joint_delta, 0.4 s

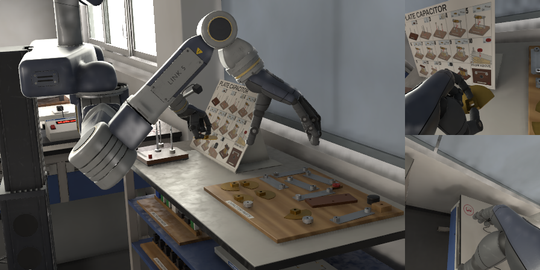R joints 90 91 -48 92 82 -96 14, 401 -491 359, 0 0 -100, 97 -26 0, 96, tips 15 -12 123, 21 106 124, 4 106 125, -13 107 122, -28 104 102. L joints 77 33 -51 116 21 -94 44, 446 405 140, 23 -20 -95, -66 -75 0, 9, tips 18 -30 107, 18 -63 109, 7 -45 62, -10 -42 56, -22 -42 50. Torso joints 616. Base. Camera 22 -1565 651, 20 95 -24, 97 -22 -5

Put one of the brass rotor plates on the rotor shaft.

R500499499501499501500500t500500500 L575544556441533506473491t501494497i501508496m500500500r500501501l500500500 B500500500
